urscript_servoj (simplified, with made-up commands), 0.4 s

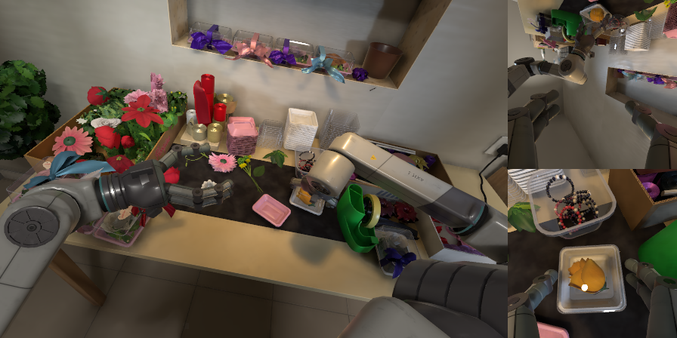R joints -40 61 47 131 -140 86 -11, 395 -534 44, 26 -45 -85, -87 -49 -1, 98, tips 0 -59 145, 12 55 147, -12 58 147. L joints 48 11 -48 115 92 -47 -129, 455 -220 262, -18 -98 1, 98 -18 0, 95, tips 0 57 145, 12 -55 147, -12 -56 147. Torso joints 168. Camera 190 -57 582, 50 -50 -71, -60 -79 14
right: servoj([-0.7043, 1.0679, 0.8161, 2.2843, -2.4466, 1.5095, -0.1939])
right: rq_move(57)
right: set_thumb([0.000, -0.059, 0.145])
right: set_index([0.012, 0.055, 0.147])
right: set_middle([-0.012, 0.058, 0.147])
left: servoj([0.8360, 0.1978, -0.8360, 2.0098, 1.5995, -0.8271, -2.2567])
left: rq_move(63)
left: set_thumb([0.000, 0.057, 0.145])
left: set_index([0.012, -0.055, 0.147])
left: set_middle([-0.012, -0.056, 0.147])
set_torso([0.168])

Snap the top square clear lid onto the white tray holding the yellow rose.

right: servoj([-0.6879, 1.0590, 0.8922, 2.3193, -2.3945, 1.5839, -0.2281])
right: rq_move(60)
right: set_thumb([0.000, -0.057, 0.145])
right: set_middle([-0.012, 0.056, 0.147])
left: set_middle([-0.012, -0.056, 0.146])
